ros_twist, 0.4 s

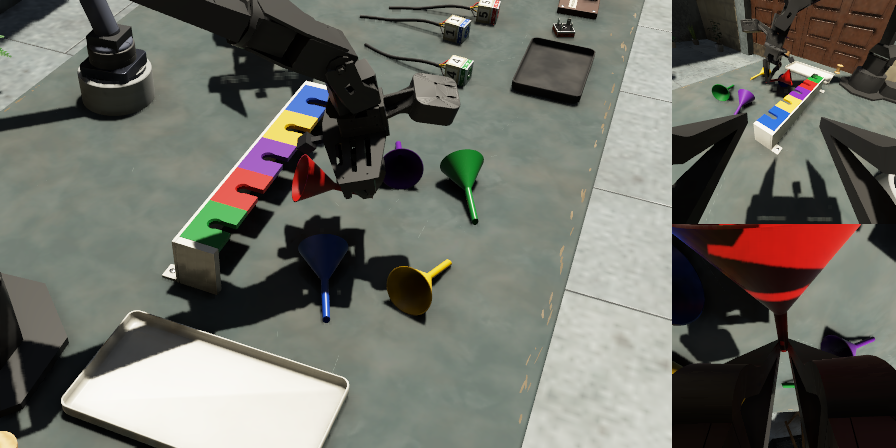R 400 -161 56, 17 26 -95, -32 93 19, 6. L 226 91 169, 38 -85 -37, -90 -43 7, 66. Camera 552 -898 650, -19 73 -65, 96 27 3

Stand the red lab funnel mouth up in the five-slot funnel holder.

right_twist: {linear: {x: -0.126, y: -0.078, z: 0.089}, angular: {x: -0.28, y: 1.11, z: -0.58}}
right_gripper: {position: 0.002}
left_twist: {linear: {x: 0.000, y: 0.000, z: 0.000}, angular: {x: 0.00, y: 0.00, z: 0.00}}
left_gripper: {position: 0.066}
